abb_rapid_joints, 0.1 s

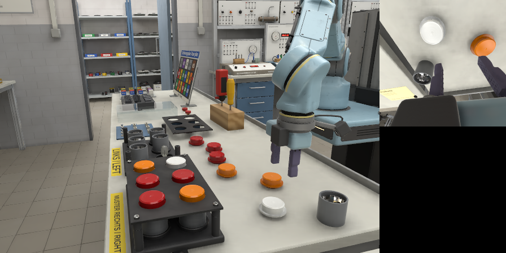R joints -45 60 4 63 -23 67 30, 516 482 85, 0 -1 -100, 1 -100 1, 57. Torso joints 523. Base. Camera 831 952 335, -21 -94 -28, -97 23 -3
MoveAbsJ [-45.0,60.4,3.7,62.8,-22.8,67.0,30.3], vmax, fine, tool0;
g_MoveTo 57.3;
Set_torso [522.6];
Set_base [0.0,0.0,0.0];

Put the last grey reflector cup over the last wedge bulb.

MoveAbsJ [-50.6,64.8,3.0,53.6,-23.7,72.7,32.7], vmax, fine, tool0;
Set_base [0.0,-0.2,0.0];
